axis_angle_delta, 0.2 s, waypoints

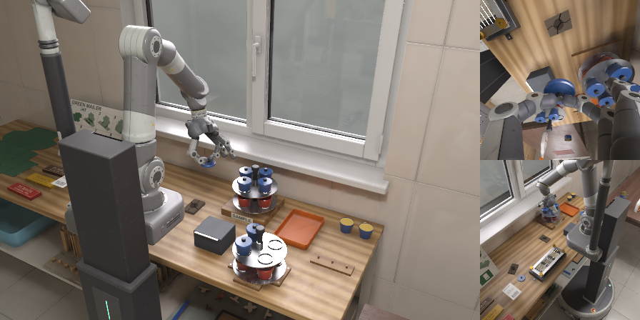R 413 -16 268, -10 -24 -97, 93 -38 0, 7, tips 0 -17 157, 30 94 176, 0 13 160, -30 95 176. Base. Camera -849 -876 1098, 76 44 -48, 49 -87 0

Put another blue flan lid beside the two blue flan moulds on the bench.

position: -0.8 -2.9 0.4; rotation: 0.00 0.00 -1.00 8.9; gripper: 0.0; thumb: 0.0 0.9 -0.5; index: 0.0 0.1 0.0; middle: 0.0 -1.7 -0.9; ring: 0.0 0.0 0.0
base: 0.0 0.0 0.0
